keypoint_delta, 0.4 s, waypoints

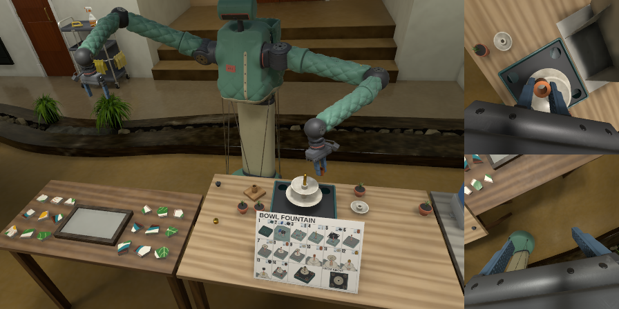R -773 720 1510, 0 100 0, -93 0 37, 110. L 313 959 1062, 16 96 -22, -81 0 -58, 27. Base. Camera 1263, -6 62 79, 100 9 0

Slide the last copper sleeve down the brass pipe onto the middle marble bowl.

R500500501500501499500501499 L432487515506501506491500492 B500500500
